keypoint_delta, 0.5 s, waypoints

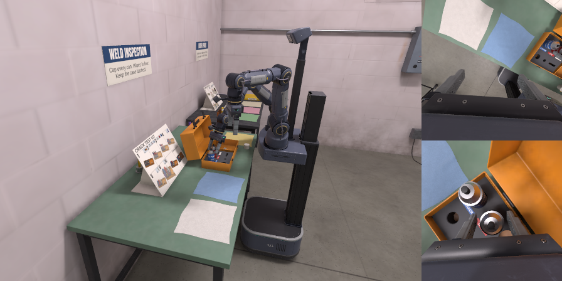R 29 711 1457, -29 91 -29, -70 0 72, 61. L 114 402 1077, 0 100 0, -13 0 99, 110. Base. Camera 804, 1 40 92, 100 -2 0

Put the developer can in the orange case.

R538428552502500498496500504 L500500500
